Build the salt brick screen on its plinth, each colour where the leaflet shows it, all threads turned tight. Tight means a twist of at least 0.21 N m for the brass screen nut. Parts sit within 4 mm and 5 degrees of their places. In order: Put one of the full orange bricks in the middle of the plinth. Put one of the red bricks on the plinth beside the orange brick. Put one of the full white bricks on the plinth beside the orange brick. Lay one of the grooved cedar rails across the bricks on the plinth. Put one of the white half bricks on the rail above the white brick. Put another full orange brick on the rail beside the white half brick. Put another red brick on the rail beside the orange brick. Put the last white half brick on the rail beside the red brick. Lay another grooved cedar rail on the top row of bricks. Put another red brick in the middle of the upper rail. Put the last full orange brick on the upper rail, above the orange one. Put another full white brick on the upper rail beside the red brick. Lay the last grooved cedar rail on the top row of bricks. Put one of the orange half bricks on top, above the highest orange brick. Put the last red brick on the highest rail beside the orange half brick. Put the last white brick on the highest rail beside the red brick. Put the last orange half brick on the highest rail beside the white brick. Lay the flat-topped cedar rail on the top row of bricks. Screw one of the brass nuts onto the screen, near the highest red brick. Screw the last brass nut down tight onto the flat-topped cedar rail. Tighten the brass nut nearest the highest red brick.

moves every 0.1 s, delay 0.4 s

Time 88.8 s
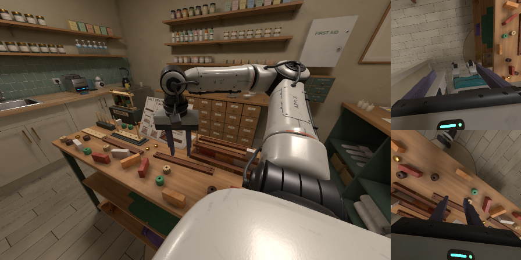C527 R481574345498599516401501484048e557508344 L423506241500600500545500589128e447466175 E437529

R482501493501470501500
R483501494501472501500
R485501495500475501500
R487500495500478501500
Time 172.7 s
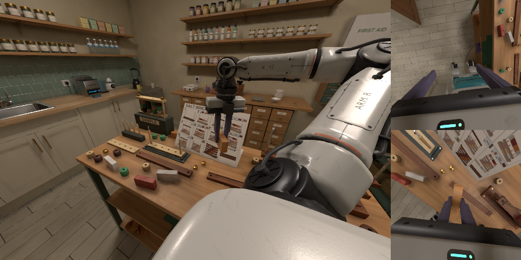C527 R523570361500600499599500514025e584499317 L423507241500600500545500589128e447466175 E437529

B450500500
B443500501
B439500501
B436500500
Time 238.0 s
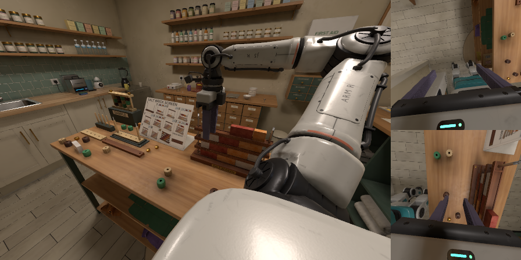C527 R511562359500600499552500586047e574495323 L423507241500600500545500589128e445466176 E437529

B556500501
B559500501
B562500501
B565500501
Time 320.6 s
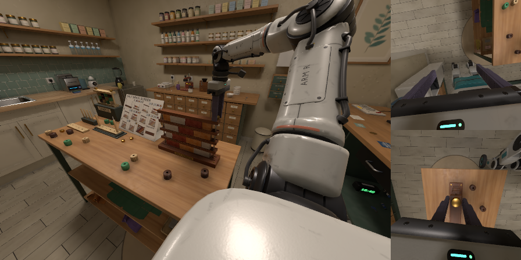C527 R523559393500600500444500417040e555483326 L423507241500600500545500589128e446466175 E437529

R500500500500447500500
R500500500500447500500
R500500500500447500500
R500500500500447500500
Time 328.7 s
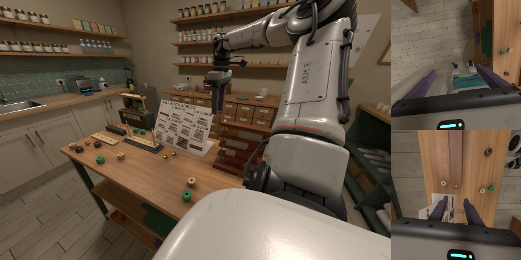C527 R523551393500600499442500418050e554482325 L423507241500600500545500589128e446466175 E437529

B575500499
B576500499
B575500499
B574500500
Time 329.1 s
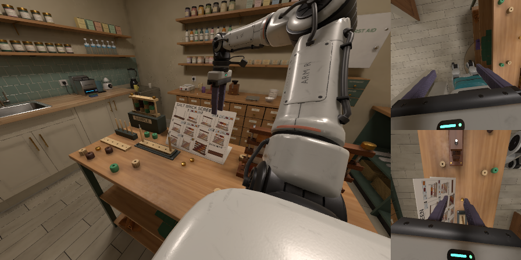C527 R523551393500600499442500418050e550482327 L423507241500600500545500589128e443466176 E437529

B574500500
B573500499
B572500499
B570500499
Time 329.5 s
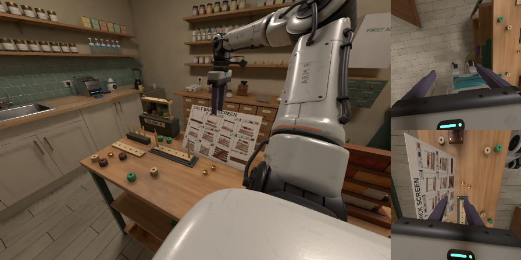C527 R523551393500600499442500418050e550482327 L423507241500600500545500589128e443466176 E437529

B569500500
B567500500
B565500499
B563500499
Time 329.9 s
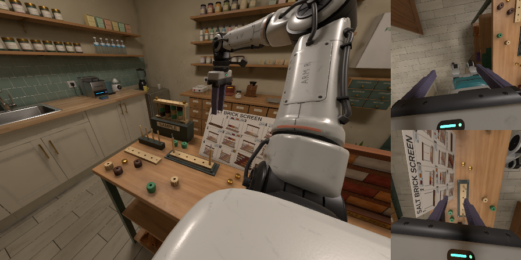C527 R523551393500600499442500418050e551482327 L423507241500600500545500589128e443466176 E437529

B560500500
B558500500
B555500499
B552500499
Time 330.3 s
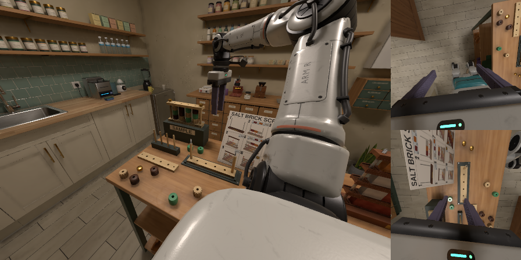C527 R523551393500600499442500418050e551482327 L423507241500600500545500589128e444466176 E437529

B549500500
B546500500
B542500500
B539500499
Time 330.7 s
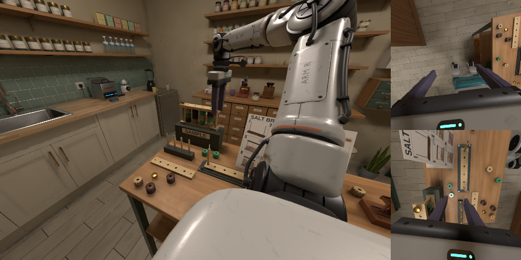C527 R523551393500600499442500418050e552482326 L423507241500600500545500589128e444466176 E437529

B535499499
B531499500
B527500500
B524501500
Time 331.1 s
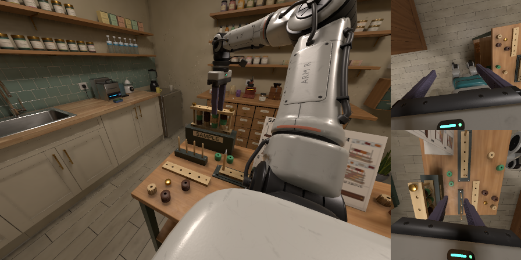C527 R523551393500600499442500418050e552482326 L423507241500600500545500589128e445466176 E437529

B520500500
B515500500
B511500500
B507500500
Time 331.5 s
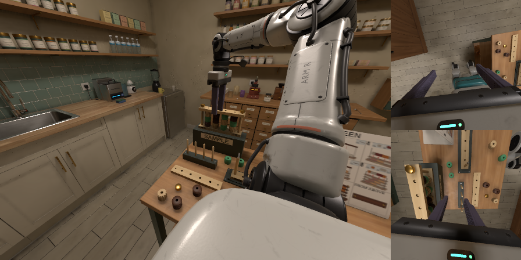C527 R523551393500600499442500418050e554482325 L423507241500600500545500589128e447466175 E437529

hold
hold
hold
R494509492500493500500
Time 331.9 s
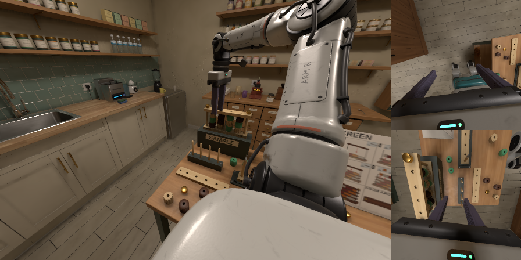C527 R523551393500600499442500418050e554482325 L423507241500600500545500589128e446466175 E437529

R487520483500484500500
R483528476500477500500e520509499
R479532472500473500500e522513502
R477536470500471500500e515512503
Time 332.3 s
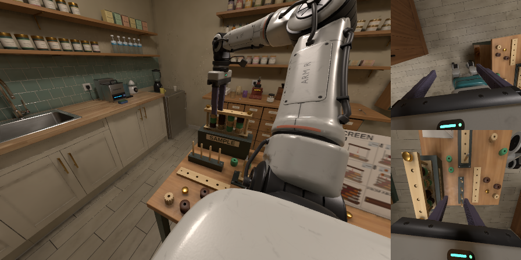C527 R522552392500600499445499416050e554482325 L423507241500600500545500589128e446466175 E437529

R476537469500470500500
R476537468500470501500
R476537468499470501500
R477537468499470500500
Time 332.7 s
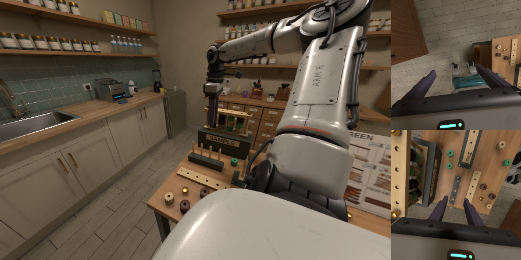C527 R514564382501600500476500403050e562486325 L423507241500600500545500589128e446467175 E437529

R476538468499470500500
R476538468500470501500
R477537468500470501500
R477535469500471500500
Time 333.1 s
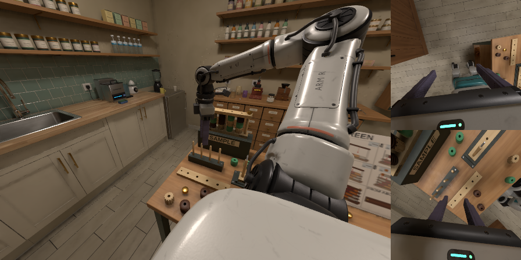C527 R503582366501600500527499404050e562490329 L423507241500600500545500589128e446466175 E437529

R478534471499473500500
R482529475499477501500
R486521481500483501500
R492511490500491501500e494510508
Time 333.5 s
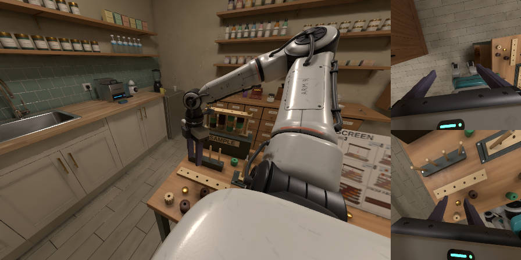C527 R494597354501600500563499422050e557496337 L423507241500600500545500589128e447466175 E437529

hold
hold
R501500501500500500500
R500502500
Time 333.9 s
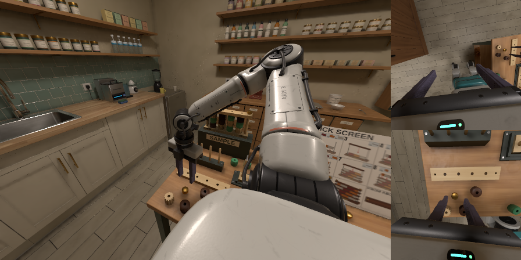C527 R487608344501600500584499445050e551502343 L423507241500600500545500589128e447466175 E437529

R500511500
R500522501
R500531501
R499533500
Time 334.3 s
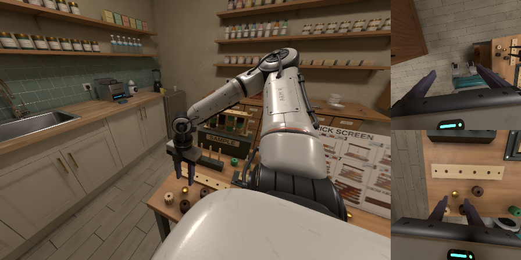C527 R487608344500600500584499446050e551503343 L423507241500600500545500589128e447466175 E437529

R500528500500499500500
R500520500
R500511500
hold
